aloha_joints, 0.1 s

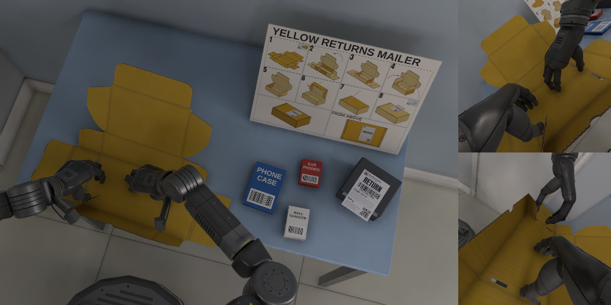R joints 64 37 -78 94 87 -53 -36, 451 -59 796, 1 0 -100, 12 99 0, 85, tips 14 -1 125, 21 97 126, 4 100 124, -13 99 122, -28 99 105. L joints 42 38 -56 123 30 -76 52, 424 80 839, -1 -13 -99, -96 29 -3, 36, tips 14 -22 124, 21 -73 125, 4 -73 125, -12 -73 122, -28 -75 110. Torso joints 276. Base. Camera 189 -330 2082, 31 7 -95, 24 -97 1
[0.729, 0.669, -0.983, 2.143, 0.520, -1.333, 0.903, 0.37, 0.014, -0.022, 0.124, 0.021, -0.073, 0.125, 0.004, -0.073, 0.125, -0.012, -0.073, 0.122, -0.028, -0.075, 0.110, 1.117, 0.639, -1.366, 1.632, 1.516, -0.928, -0.620, 0.88, 0.014, -0.001, 0.125, 0.021, 0.097, 0.126, 0.004, 0.100, 0.124, -0.013, 0.099, 0.122, -0.028, 0.099, 0.105, 0.276, 0.000, 0.000, 0.000]

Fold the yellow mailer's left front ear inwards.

[0.714, 0.651, -0.998, 2.154, 0.484, -1.345, 0.921, 0.36, 0.015, -0.023, 0.124, 0.021, -0.073, 0.126, 0.004, -0.072, 0.125, -0.012, -0.073, 0.122, -0.027, -0.075, 0.110, 1.101, 0.640, -1.371, 1.619, 1.519, -0.920, -0.640, 0.92, 0.015, -0.003, 0.125, 0.021, 0.098, 0.126, 0.004, 0.102, 0.125, -0.013, 0.099, 0.122, -0.028, 0.099, 0.105, 0.275, 0.000, 0.000, 0.000]
